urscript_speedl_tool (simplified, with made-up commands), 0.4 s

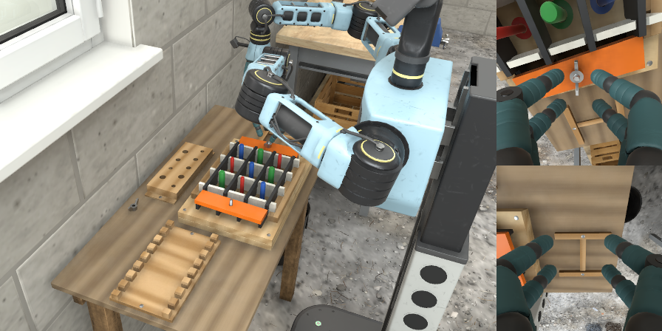R 59 697 1383, 0 100 0, 36 0 93, 50, tips 19 -34 131, 19 33 131, -19 33 131, -19 -34 131. L 95 758 1201, 0 100 2, -78 -1 62, 26, tips 19 19 131, 19 -23 131, -19 -23 131, -19 23 132. Base. Camera 836, 3 59 81, 100 -4 0

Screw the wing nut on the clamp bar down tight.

right: speedl(in_tool([0.000, 0.000, 0.000, 0.00, 0.00, 0.00]), a=5)
right: rq_move(139)
right: set_thumb([0.000, 0.000, 0.000])
right: set_index([0.000, 0.000, 0.000])
right: set_middle([0.000, 0.000, 0.000])
right: set_ring([0.000, 0.000, 0.000])
left: speedl(in_tool([0.009, -0.006, 0.021, 0.03, 0.03, -0.05]), a=5)
left: rq_move(239)
left: set_thumb([0.000, -0.027, -0.007])
left: set_index([0.000, 0.023, -0.010])
left: set_middle([0.000, 0.023, -0.010])
left: set_ring([0.000, -0.023, -0.010])
set_base([0.000, 0.000, 0.000])
